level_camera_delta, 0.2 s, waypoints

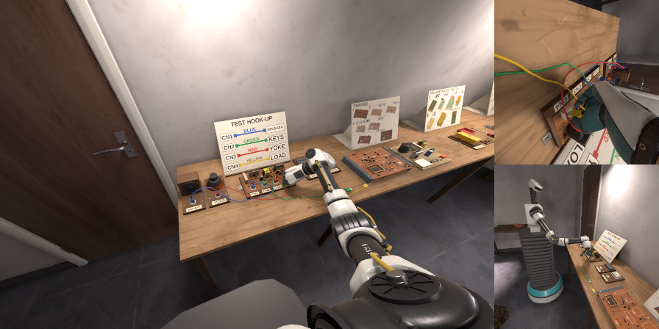R 212 645 583, -17 73 66, -82 27 -50, 6, tips 8 34 124, 15 66 125, 6 45 63, -11 43 56, -22 42 51. Base. Head -20 42. Camera 694, 0 68 73, 100 0 0

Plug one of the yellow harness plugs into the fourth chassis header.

R498502500501502497499t501502500i499504501r500500500l500499500 B500500500
